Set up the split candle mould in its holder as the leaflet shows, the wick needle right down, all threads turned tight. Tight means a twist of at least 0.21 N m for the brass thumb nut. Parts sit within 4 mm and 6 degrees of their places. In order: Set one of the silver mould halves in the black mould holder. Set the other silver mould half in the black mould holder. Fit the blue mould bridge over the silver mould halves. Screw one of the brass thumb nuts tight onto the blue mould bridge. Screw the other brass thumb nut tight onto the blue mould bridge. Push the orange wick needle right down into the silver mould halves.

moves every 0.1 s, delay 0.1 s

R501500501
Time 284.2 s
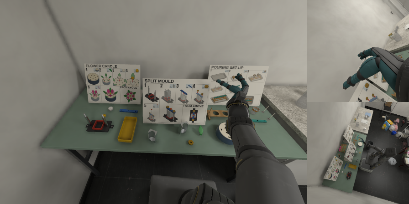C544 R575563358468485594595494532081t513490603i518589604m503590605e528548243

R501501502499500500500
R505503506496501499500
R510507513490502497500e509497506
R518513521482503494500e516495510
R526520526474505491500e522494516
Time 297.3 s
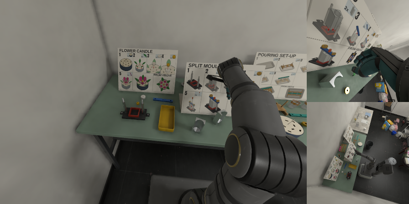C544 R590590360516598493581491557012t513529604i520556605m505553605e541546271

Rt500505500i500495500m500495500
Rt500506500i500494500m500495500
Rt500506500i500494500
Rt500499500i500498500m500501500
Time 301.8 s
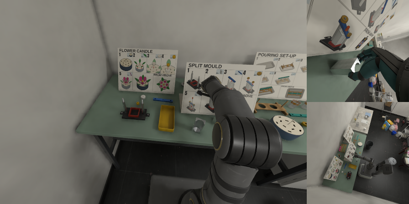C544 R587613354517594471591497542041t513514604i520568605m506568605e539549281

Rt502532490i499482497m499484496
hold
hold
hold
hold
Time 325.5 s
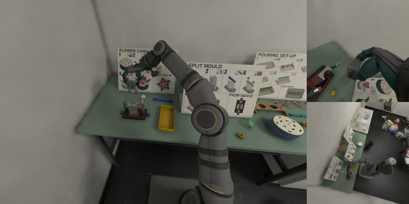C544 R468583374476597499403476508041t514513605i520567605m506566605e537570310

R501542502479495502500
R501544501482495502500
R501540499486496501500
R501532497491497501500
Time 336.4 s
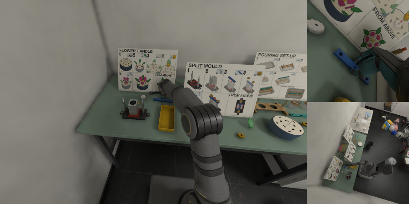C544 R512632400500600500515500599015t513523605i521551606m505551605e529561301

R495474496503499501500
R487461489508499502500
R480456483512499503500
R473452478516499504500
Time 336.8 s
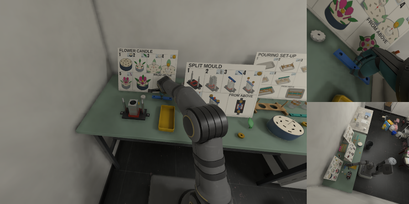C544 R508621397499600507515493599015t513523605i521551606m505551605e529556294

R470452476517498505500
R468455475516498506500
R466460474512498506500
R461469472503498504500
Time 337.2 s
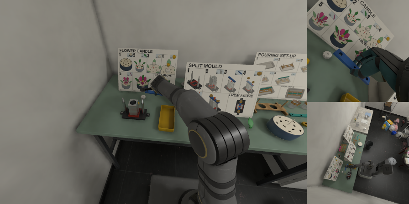C544 R497605389492596526514475596015t513523605i521551606m505551605e529549280

R455477470494498500500
R451483469486498497500
R450486469483498495500
R453489471483498494500
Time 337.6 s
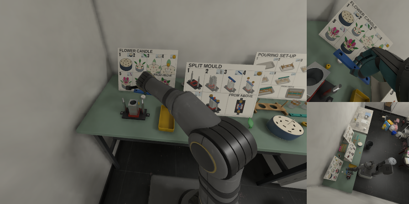C544 R481598378493599515511485598015t513523605i521551606m505551605e526549279

R458492474485498494500
R469498480489499495500
R479504486493499497500
R490505493496500498500
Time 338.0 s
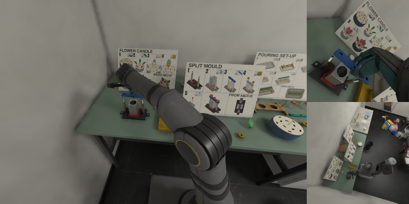C544 R469597369499600501509499600015t513523605i521551606m505551605e520552283

R496503497
hold
hold
hold
hold
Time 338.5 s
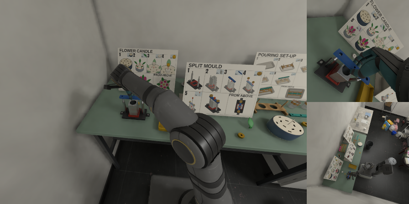C544 R468598369500600499509501600015t513523605i521551606m505551605e519553283

hold
R501500501500499501500
R502500502500499502500
R502501502500499502500
R502502501
R501503501
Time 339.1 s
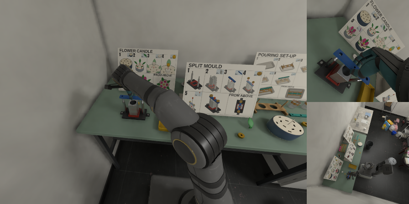C544 R468599369499600499508501600015t513523605i521551606m505551605e520553283

R501504501
R501505501
R501506500
R501507500
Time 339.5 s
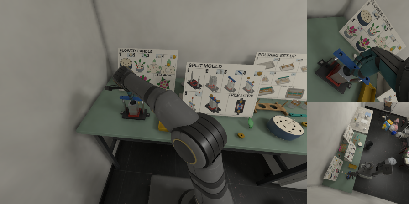C544 R468600369498600499508501600015t513523605i521551606m505551605e520553283

R501507500
R501506500
R501506500
R501506500
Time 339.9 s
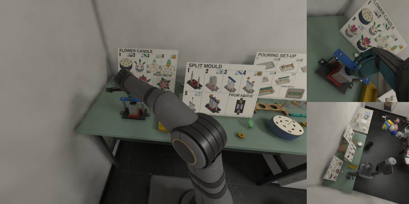C544 R468603369499600499508501600015t513523605i521551606m505551605e520553283

R501507500
R501507500
R501506500
R501505500
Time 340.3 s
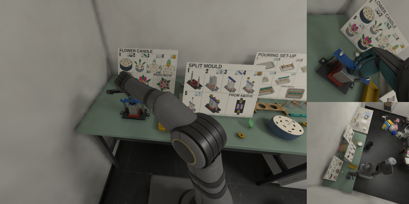C544 R467606369499600499508501600015t513523605i521551606m505551605e520553283

R501505501
R501504501
Ri498492497m500494498
hold
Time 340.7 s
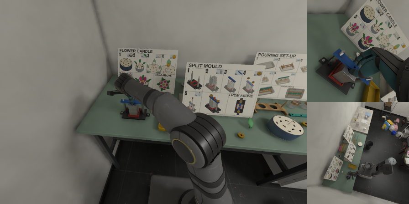C544 R467607369498600500508501600015t513523605i520551605m505551605e520553284

hold
R501502500t500507498i499496499m500497499
Rt500501500i501500500m499500500
Rt500499500i501501500m500501500
Rt500498500i500502500m500502500
R501501500t500498500i500503500m500502500
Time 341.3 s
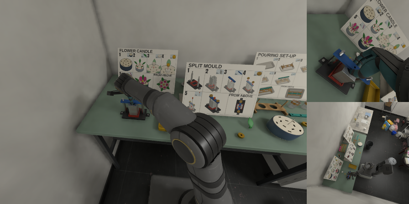C544 R467607369498600500508501600017t513522605i521552605m505552605e520553283

R501498500t500497500i500503500m500503500
R502486501t500491500i500512500m500512500
R502473501501499501500t500484500i501518500m500518500
R502468500504500503500t500484500i500518500m500518500
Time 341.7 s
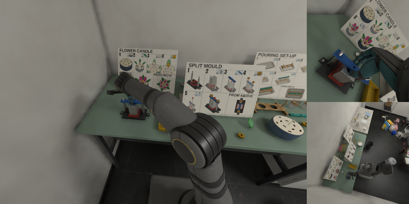C544 R468603369498600500508501600036t513514605i521562605m505562605e520553283

R502471499508500505500t500492500i499511500m500511500
R502477499513500507500i499504500
R502482498516500509500
R503486498516500510500
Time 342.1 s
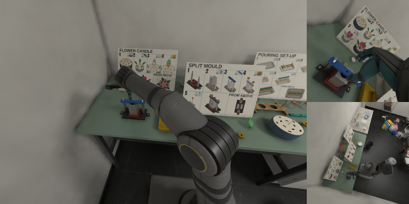C544 R468594369491599513508488599054t513506605i520573605m505573605e524549278

R503489498515500509500
R502491499512500507500
R501493499510500506500
hold
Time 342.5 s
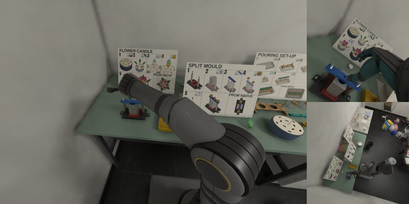C544 R468591369481594528510474596054t513506605i520573605m505573605e528547272

hold
R501499500
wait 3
R505500502500500499500
R511501504499501498500
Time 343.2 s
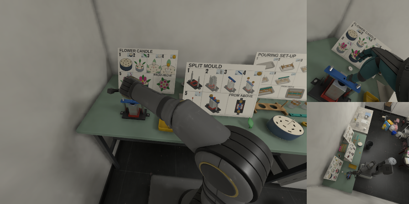C544 R468590369480593530511472595054t513506605i520573605m505573605e529547271

R519502507498502496500
R527503510496503493500
R535503512495503491500
R543504514493503490500
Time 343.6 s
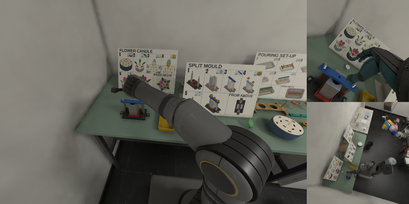C544 R475591371486595528511474596054t513506605i520573605m505573605e529547272

R551504514492502489500e509500507
R558505512489502488500e511500508
R564505510488501487500e512500508
R567505507486500487500e511501507
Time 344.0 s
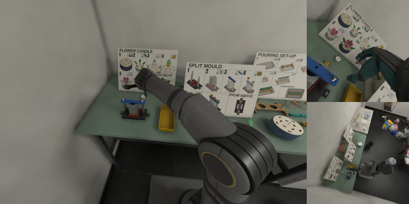C544 R493593376500598518511482598054t513506605i520573605m505573605e533547274

R571505503484498488500e512501506
R574504498482497490500e513501506
R575502494481494492500e515501505
R574501490481492494500e516501504
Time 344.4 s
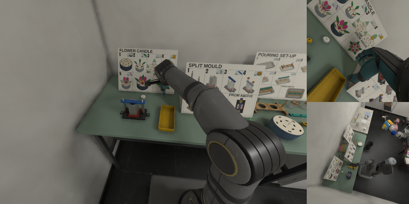C544 R517595376514599499507500600054t513506605i520573605m505573605e537547276

R573499485482489496500e517500502
R571497481483487498500e518500500
R569493478485484501500e519500498
R566491476488482503500e519501497
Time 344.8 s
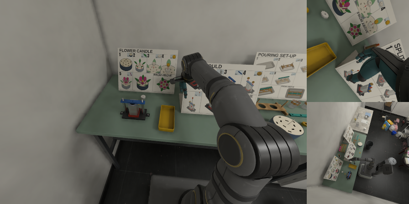C544 R540595371519597483497518598054t513506605i520573605m505573605e541547276

R563488474491480505500e519501495
R559486472495479506500e518501493
R555484471498478506500e517501491
R551482470502478506500e516500490
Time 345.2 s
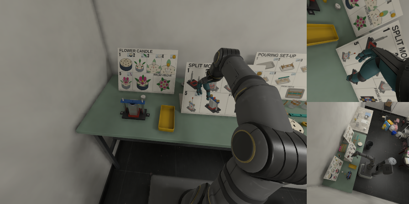C544 R564590361519595476470529591054t513506605i520573605m505573605e549547274

R547480470505477506500e515500489
R544479471508478505500e513500488
R540479472510479503500e512501488
R536479474512480502500e510501488
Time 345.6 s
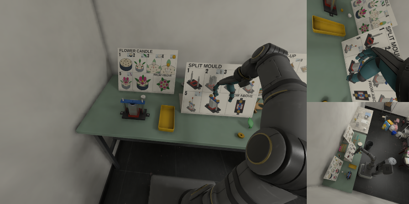C544 R580584352518598488445520581054t513506605i520573605m505573605e554547270

R531479475513481501500e508501488
R527480477513483500500e507500489
R523482479513485498500e505500489
R520484481512487498500
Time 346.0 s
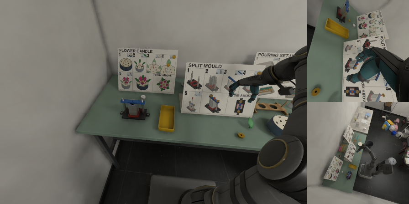C544 R591576344517598507428508569054t513506605i520573605m505573605e556547266

R516486484511489497500
R513488487508492498500
R509491491506494498500
R506494494504496499500
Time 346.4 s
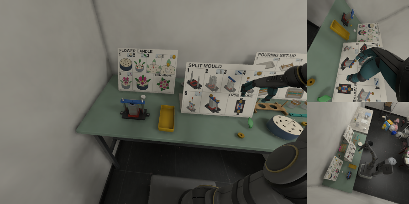C544 R596571339518596522420501560054t513506605i520573605m505573605e557547264

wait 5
R500500501
hold
R500501501
hold
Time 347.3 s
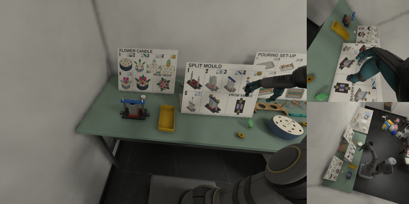C544 R597570338518595525418500558054t513506605i520573605m505573605e557547263

R500500501
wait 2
R503514500499500500500
R506529498498500501500
R510546497497500502500
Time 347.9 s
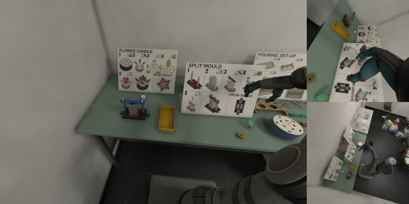C544 R597573338518595525418501558054t513506605i520573605m505573605e557547263

R512554495496500502500e509502495
R513559495495500503500
R512560495493501504500
R513560496491500506500
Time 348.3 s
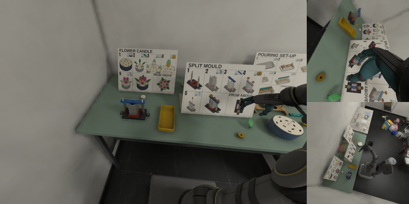C544 R602594336514597519418501558054t513506605i520573605m505573605e561549262

R514559496489500508500
R517554495488500509500
R518547494488500509500
R515538495491500507500
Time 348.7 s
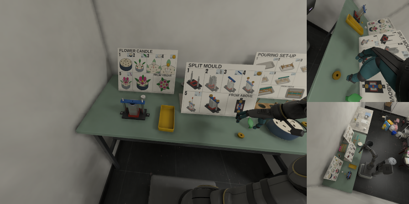C544 R606612334506600507418500558054t513506605i520573605m505573605e571553263

R510529496494500504500
R505518498
hold
R500502500500501500500
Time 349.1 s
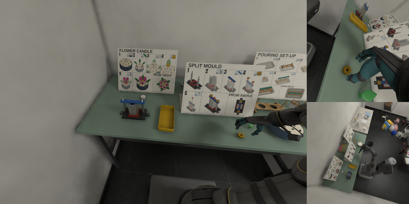C544 R610621332500600500418500558054t513506605i520573605m505573605e579559265

hold
R500499501
hold
hold
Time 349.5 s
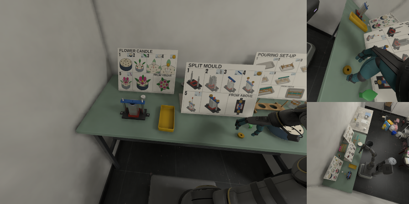C544 R610621332500600500419500558054t513506605i520573605m505573605e579559265

hold
R500507500500499500500t500503500i500497500m500497500
R500514500t500505500i500495500m500495500
R500520500
R500521501t500504500i500495500m500495500
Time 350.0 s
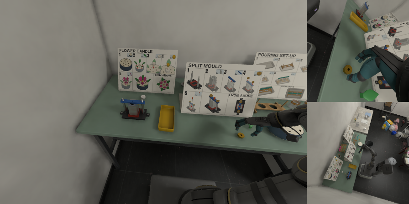C544 R610624332500600500418500558048t513509605i520569605m505570605e580560265

R500519501t500504500i500495500m500495500
R500516500t500504500i500495500m500495500
R500510500t500504500i500495500m500495500
Rt500504500i500495500m501495500
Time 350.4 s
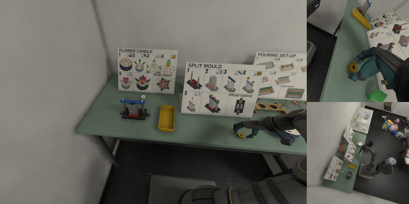C544 R610631332500600500418500558038t513513605i520564605m505564605e582561265

Rt500504500i500495500m501495500
Rt500504500i500495500m500495500
Rt500505500i500495500m500495500
Rt500505500i500495500m500495500
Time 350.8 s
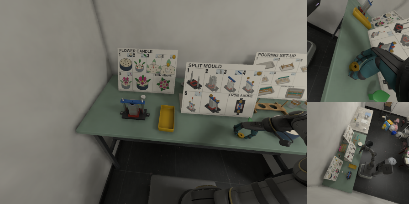C544 R610631332500600500418500558029t513517605i520558605m506559605e582561265

Rt500501500i500499500m500495500
Rt500504499i500498499m500499499
Rt500510498i499496499m500497499
Rt501515496i499493498m500495497
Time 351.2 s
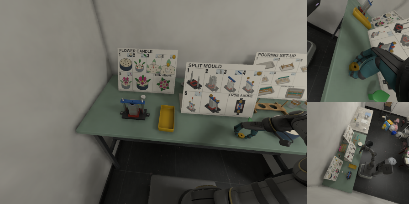C544 R610631332500600500418500558025t513519605i520556605m506556605e582561265

Rt501515496
Ri499491498m499493497
Rt501510498i499493498m499495498
hold
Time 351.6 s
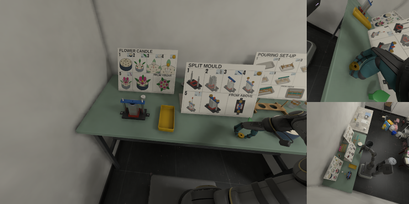C544 R610631332500600500418500558023t513520604i520556605m505556605e582561265

Rm500495499
Ri499494499
hold
hold
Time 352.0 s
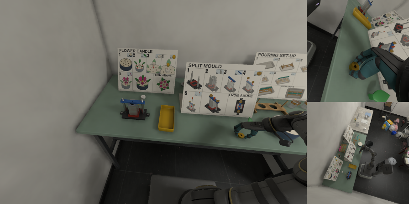C544 R610631332500600500418500558024t513520604i520556606m505556605e582561265

R497486501
R492471503502500499500
R481457505505500496500
R470451508509500494500
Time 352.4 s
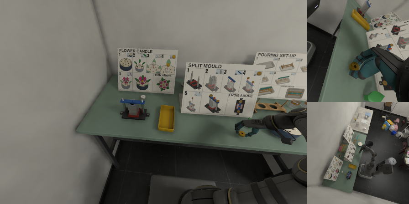C544 R607623333502600503418500558024t513520604i520556606m505556605e578558264

R466451510512500491500
R469455513513500491500t501513497i499493498m500495498
R481462520513500492500t501514497i499492498m500494498
R490469528511499495500
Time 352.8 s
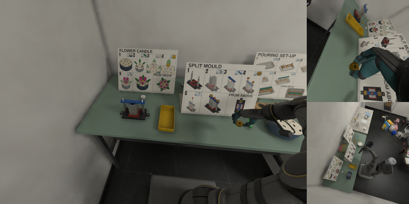C544 R598607338513598517418500558023t513520604i520556606m505555605e561549262

R489478536509499498500t501510498i500494498m500496498e504502503
R480486540506499501500
R467491542505500503500t501512497i499493498m500495498
R456494543503499505500t501513497
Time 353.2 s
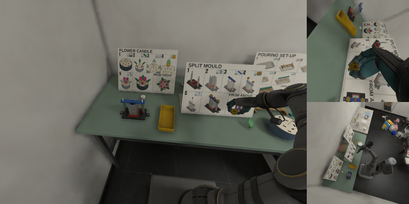C544 R591601351513596526418496557023t513520605i520556605m506555605e562549264

R448495541503499505500t501515496i499492498m499494498
R444496538502499505500i499492498
R441496532502499505500
R438496527502500506500
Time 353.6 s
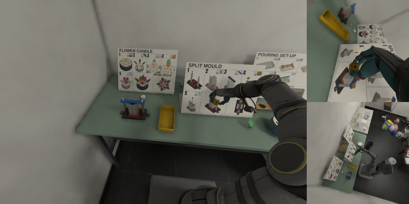C544 R572600364507596528418490556023t513520604i520556605m505555605e560549268

R436496524502500506500
R436496522502499505500
R435496521501499505500
R435496519501499505500
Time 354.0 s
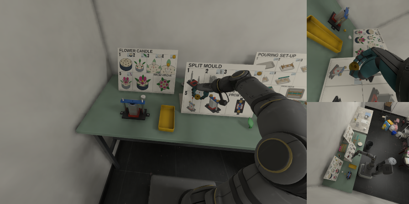C544 R549598372501596530418483555023t513520604i520556605m505555605e555548270

R435496518501499505500
R435495518501499505500
R435495516500499505500
R434495512499500505500
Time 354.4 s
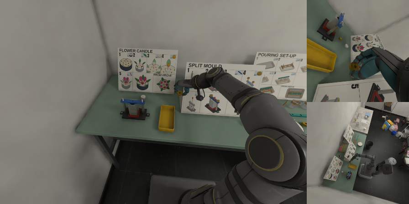C544 R526597378495595530419479554023t513520604i520556605m505555605e554548274

R434496502496500503500
R434495491493500501500
R436495481488499499500
R438494476484499497500t501510498i499493498m501496499
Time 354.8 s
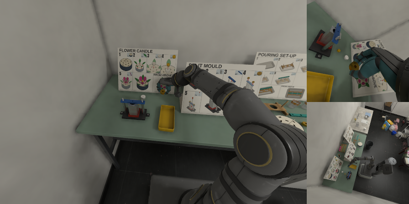C544 R503596375493597522419482556023t513520604i520556605m505555605e548548277

R442495478483500496500
R446497483484500495500t501512497i498492498m500495498
R458502490488500496500t502514497m500494498
R470507495492500497500i499491498m499493498
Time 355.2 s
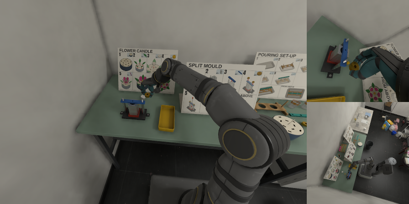C544 R484595368499600503418497557023t513520604i520556605m506556605e544550284

R485507498
R494504499
Rm500495498
hold
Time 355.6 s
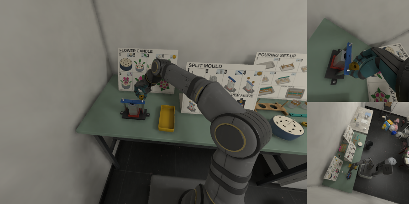C544 R480597367500600500418500558023t513520605i521555606m505555605e543551287

hold
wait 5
R502499500
hold
hold
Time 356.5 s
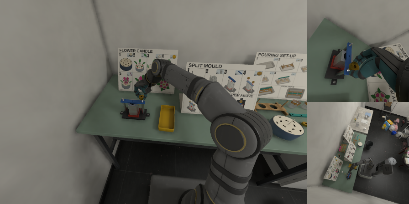C544 R480597367500600500418500557023t513520605i521555606m505555605e543551287

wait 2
R501501502498500501500
R502503503497501502500
R502504503497501502500
R502504501498500502500
